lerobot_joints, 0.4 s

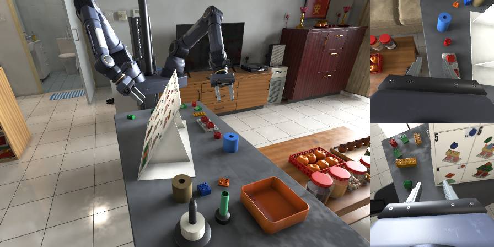R joints 15 30 -3 105 36 40 67, 497 -204 124, 27 58 -76, 91 -42 0, 54. L joints 7 48 12 85 120 -12 27, 688 157 128, 65 -21 -73, -31 -95 -1, 54. Torso joints 479. Base. Camera 1441 -416 483, -80 38 -47, 44 90 -2
{"right_j1.pos": 14.9, "right_j2.pos": 30.4, "right_j3.pos": -2.9, "right_j4.pos": 104.7, "right_j5.pos": 36.3, "right_j6.pos": 39.8, "right_j7.pos": 67.2, "right_grip.pos": 49, "left_j1.pos": 7.3, "left_j2.pos": 47.7, "left_j3.pos": 12.3, "left_j4.pos": 84.9, "left_j5.pos": 120.1, "left_j6.pos": -12.3, "left_j7.pos": 27.2, "left_grip.pos": 49, "t1.pos": 478.5, "forward.pos": 0.0, "left.pos": 0.0, "turn_left.pos": 0.0}

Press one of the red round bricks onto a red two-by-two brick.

{"right_j1.pos": 11.9, "right_j2.pos": 24.9, "right_j3.pos": 7.5, "right_j4.pos": 123.2, "right_j5.pos": 55.3, "right_j6.pos": 12.3, "right_j7.pos": 69.1, "right_grip.pos": 49, "left_j1.pos": 29.4, "left_j2.pos": 51.6, "left_j3.pos": 41.7, "left_j4.pos": 74.3, "left_j5.pos": 129.5, "left_j6.pos": -27.6, "left_j7.pos": -6.0, "left_grip.pos": 49, "t1.pos": 478.2, "forward.pos": -0.1, "left.pos": 0.0, "turn_left.pos": 0.0}
